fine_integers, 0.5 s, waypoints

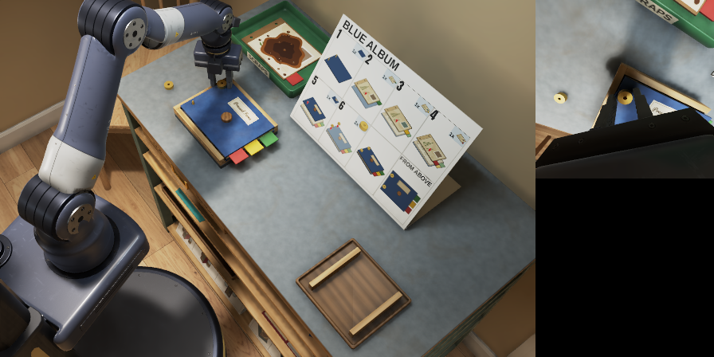R 596 -6 66, 1 0 -100, 37 -93 0, 32. Base. Camera -197 -645 1196, 45 29 -84, 52 -85 -1
59567,-637,6626,-30828,-5988,-95,3185,0,0,0

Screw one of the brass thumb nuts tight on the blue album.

59611,-647,6606,-22199,-22317,-85,3185,-7,3,-3
